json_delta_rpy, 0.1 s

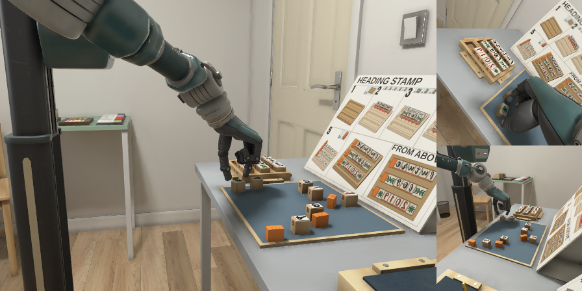R 380 -219 50, -1 1 -100, 93 36 0, 19, tips 15 23 125, 15 70 126, 7 43 74, -10 40 66, -22 39 60. Base. Camera 196 -936 263, 19 96 -20, 98 -19 0

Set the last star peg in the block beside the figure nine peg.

{"arm": {"position": {"x": 0.1, "y": 0.0, "z": -4.4}, "grip": 0.20}}
